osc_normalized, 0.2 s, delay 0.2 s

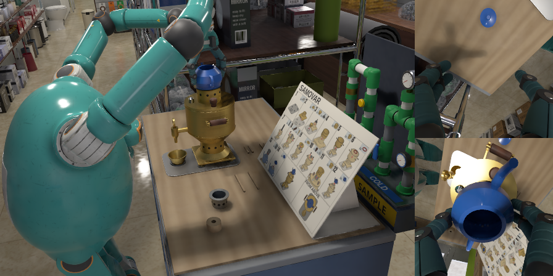R 435 9 311, 0 0 -100, 96 28 0, 87, tips 0 -55 145, 12 49 147, -12 49 147. L 442 300 213, 0 0 -100, -91 -40 0, 104, tips 0 61 145, 12 -60 146, -12 -60 146. Base. Camera -4 -1137 727, 31 83 -46, 92 -38 -7

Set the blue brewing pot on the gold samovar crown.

[0.000, 0.000, 0.012, 0.000, 0.000, 0.000, -0.69, 0.000, -0.047, 0.001, 0.000, 0.059, 0.000, 0.000, 0.059, 0.000, 0.000, 0.000, 0.000, 0.000, 0.000, 0.000, -0.67, 0.000, 0.000, 0.000, 0.000, 0.000, 0.000, 0.000, 0.000, 0.000, 0.000, 0.000, 0.000]
